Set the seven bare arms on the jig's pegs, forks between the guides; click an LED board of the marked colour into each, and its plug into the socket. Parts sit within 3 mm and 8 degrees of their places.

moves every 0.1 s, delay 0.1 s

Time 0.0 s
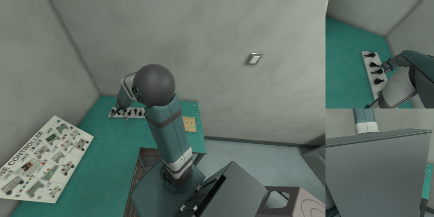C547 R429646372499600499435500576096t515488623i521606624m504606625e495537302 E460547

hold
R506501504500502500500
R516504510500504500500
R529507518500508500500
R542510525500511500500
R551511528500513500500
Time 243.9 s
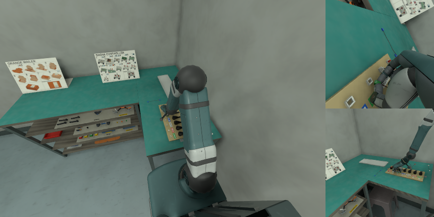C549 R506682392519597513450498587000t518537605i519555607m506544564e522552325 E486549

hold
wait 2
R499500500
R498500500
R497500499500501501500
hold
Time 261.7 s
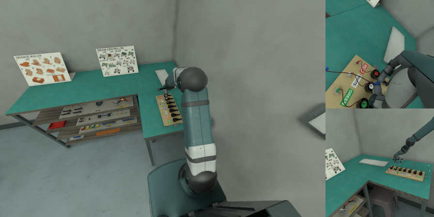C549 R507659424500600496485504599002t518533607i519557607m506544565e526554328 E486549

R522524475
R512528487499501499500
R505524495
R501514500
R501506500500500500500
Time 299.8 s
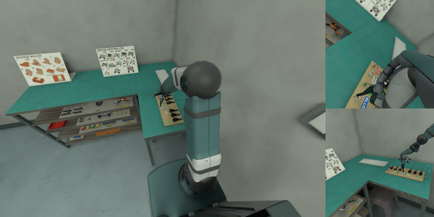C549 R494647402494600501480498598000t518536606i519554608m506544563e525540308 E486549

R485494495500497500500
R483497495500497500500
R482499494500496500500
R481500494500496500500
R481500493500496500500
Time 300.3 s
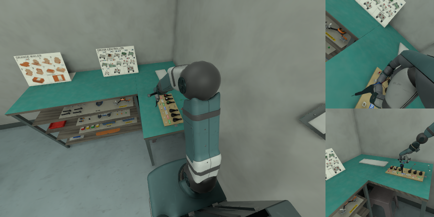C549 R485646400494600501473498596000t518536606i519554608m506544563e522540307 E486549

R481500493500496500500
R481500492500496501500
R482500492500496501500
R483500493500496500500
R485500494500496500500
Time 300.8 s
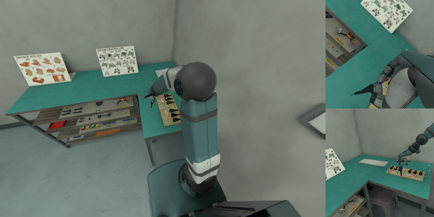C549 R476646396494600501467498594000t518536606i519554608m506544563e520540306 E486549

R490500496
hold
hold
hold
hold
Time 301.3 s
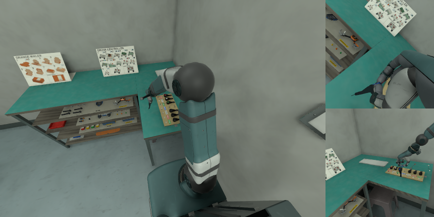C549 R474646395494600500465498594000t518536606i519554608m506544563e519540305 E486549

hold
hold
hold
hold
hold
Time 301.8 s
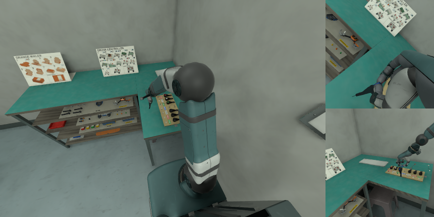C549 R474646395494600500465498594000t518536606i519554608m506544563e519540305 E486549

hold
R505504501
R509509503500500499500
R512512504501500498500
R513512504501500498500
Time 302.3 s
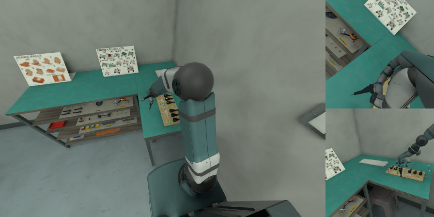C549 R476648395495600501465498594000t518536606i519554608m506544563e519540306 E486549

R514511503501500498500
R514512503501500498500
R513512504501500498500
R513512504501500498500
R514512503501500498500
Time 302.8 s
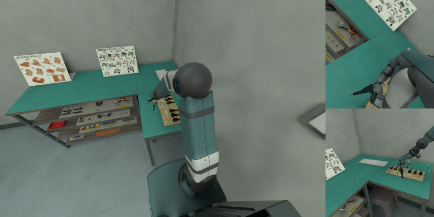C549 R483654397499600503465497594000t518536606i519554608m506544563e520542310 E486549

R514512502500500498500
R512511502500500498500
R509511502501500498500
R506511501501499498500
R502511501
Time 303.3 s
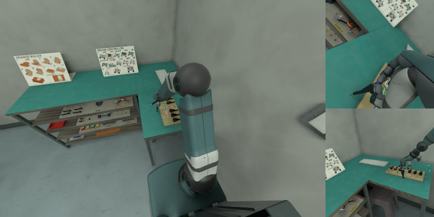C549 R489661399502600504464497593000t518536606i519554608m506544563e520544314 E486549

R500509500500499499500
R499509500
R499509500500499499500
R498508500
R496508499501499500500
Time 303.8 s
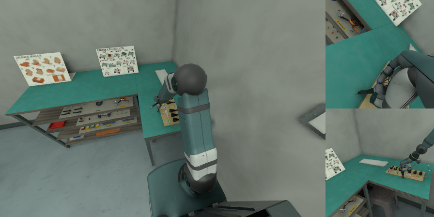C549 R488666399504600504462498593000t518536606i519554608m506544563e519547317 E486549

R495508499501498500500
R494506500500498499500
R492503500500498500500
R491503499500498500500
R491503499500498500500
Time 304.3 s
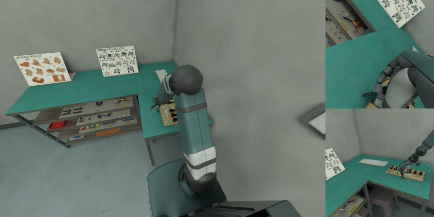C549 R485669399504600505459497591000t518536606i519554608m506544563e517549319 E486549

R491502499500498500500
R491502499500498500500
R491502499500498500500
R491502500500498500500
R491502500500498500500
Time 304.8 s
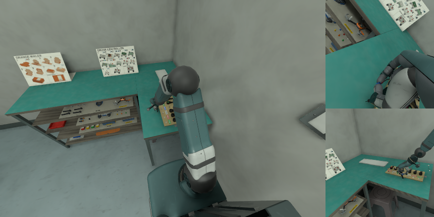C549 R480670398504600505456498590000t518536606i519554608m506544563e515550320 E486549

R491502499500498500500
R491502498500498500500
R491502499500498500500
R491502499500498500500
R491502499500498500500
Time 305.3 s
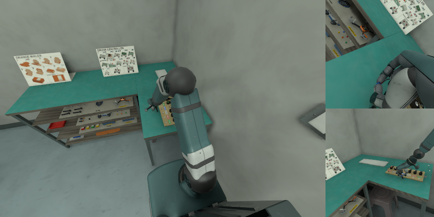C549 R476671398504600505453498588000t518536606i519554608m506544563e513551320 E486549

R491501499500498500500
R491501499500498500500
hold
R498501499
hold
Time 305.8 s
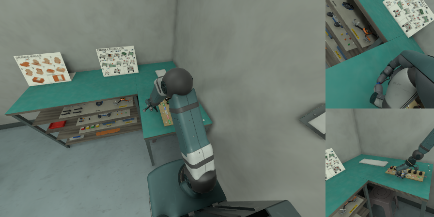C549 R473672397504600505451498587000t518536606i519554608m506544563e512552321 E486549

hold
hold
hold
hold
hold
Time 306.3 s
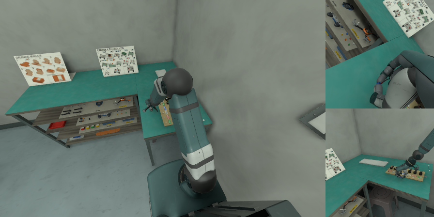C549 R472672397504600505451498587000t518536606i519554608m506544563e511552321 E486549

hold
hold
hold
hold
hold
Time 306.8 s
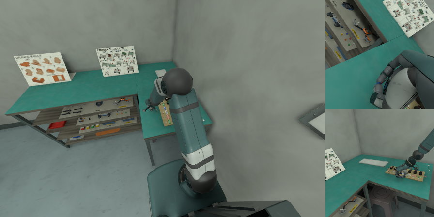C549 R472672397504600505451498587000t518536606i519554608m506544563e511552321 E486549

R502493501500501500500
R504487501500502501500
R506483501500503501500
R506483501499503501500
R506482502499503501500
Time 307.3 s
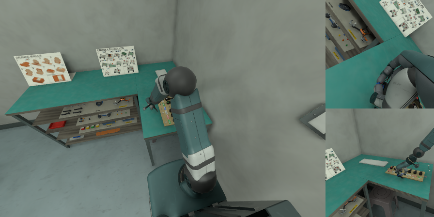C549 R474666398503600504454498589000t518536606i519554608m506544563e514548318 E486549

R506482502499503501500
R506482502498504502500
R506484502496507503500
R505488502491513505500
R504492502487519507500
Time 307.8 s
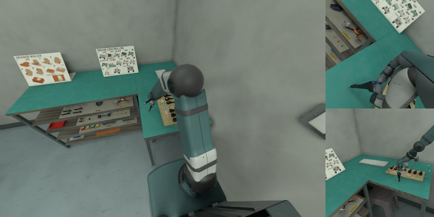C549 R477658398499600499462500593000t518536606i519554608m506544563e516545314 E486549

R503495503484523508500
R503498502482525508500
R503499502482526507500
R503499502483526506500
R503500501484527504500
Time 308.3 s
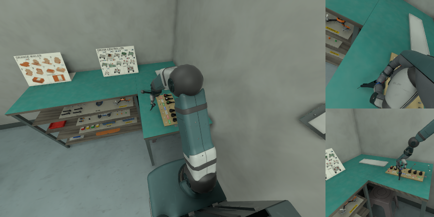C549 R477656398480594474503527596000t518536606i519554608m506544563e517547317 E486549

R503500501484528503500
R503500501484528502500
R503499500485528501500
R502499499485529499500
R502499500485529498500
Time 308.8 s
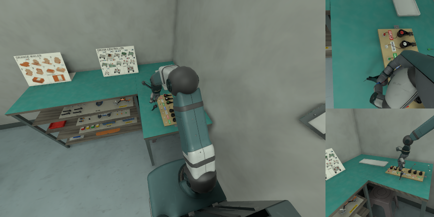C549 R478655398459584464545553572000t518536606i519554608m506544563e516551322 E486549

R502500500486529497500
R502500500487529495500
R502501500487529494500
R502501501488529492500
R501501501488529491500
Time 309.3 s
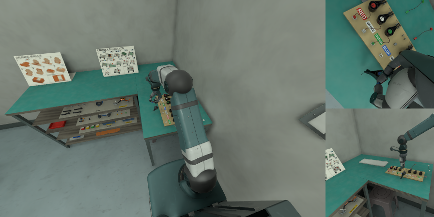C549 R479655398447579470579559518000t518536606i519554608m506544563e513559329 E486549

R501500500489528489500
R501500500489528488500
R501500501490527486500
R500500501490527485500
R500500501491526484500
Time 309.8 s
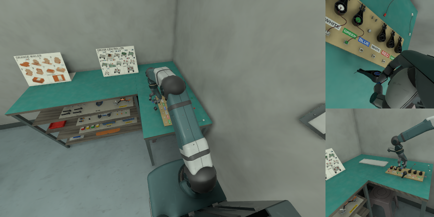C549 R479655399454586481585538465000t518536606i519554608m506544563e509570337 E486549

R500500501492524483500
R500500501493522483500
R500501501494518485500
R500501501496513488500
R500500501498507494500
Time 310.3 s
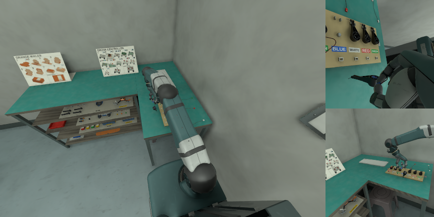C549 R480655400473595484573510432000t518536606i519554608m506544563e505585343 E486549

R501500500499502498500
hold
hold
hold
hold
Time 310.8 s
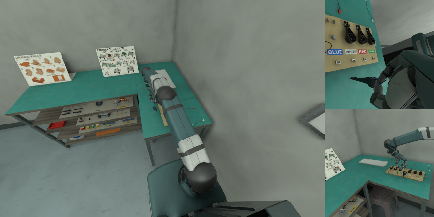C549 R480656400474595484572508431000t518536606i519554608m506544563e504587344 E486549

R503505501
R505510503500501500500
R507513504500502500500
R505513503
R498510502500500500500
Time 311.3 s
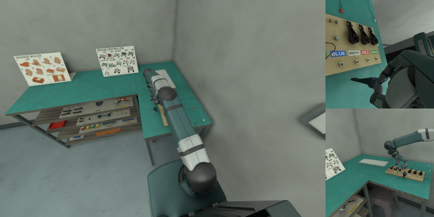C549 R482660401474595484571508430000t518536606i519554608m506544563e505589345 E486549

R491508501500498500500
R487507501
R486506500501497500500
R486507500
R487508499500497500500
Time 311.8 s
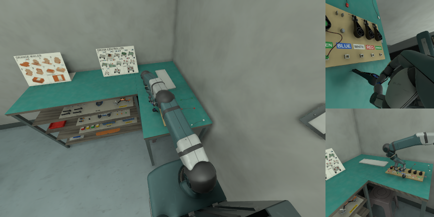C549 R476664401474595484573508432000t518536606i519554608m506544563e502596346 E486549

R487509499
R488508498500498500500
R490508498500498500500
R491509498500498500500
R491510498500498500500
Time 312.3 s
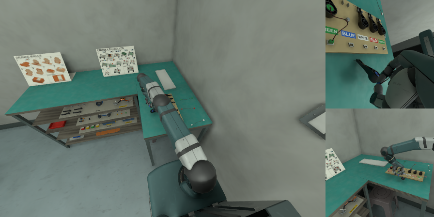C549 R471668400475595483576508435000t518536606i519554608m506544563e499601346 E486549

R491510497500498500500
R492510497500498500500
R493510498500498501500
R493510498
R493508498500499500500
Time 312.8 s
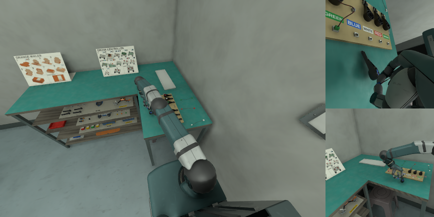C549 R466674398476595482578508438000t518536606i519554608m506544563e495608345 E486549

R496505498
hold
hold
hold
hold
R498502504503500502500
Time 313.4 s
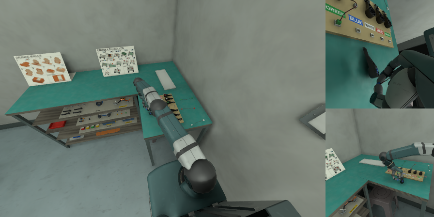C549 R465676398476595482578508439000t518536606i519554608m506544563e495609345 E486549

R495505508506500503500
R494506510507500504500
R494506509507500504500
R494506509507500504500
R494507508506500504500
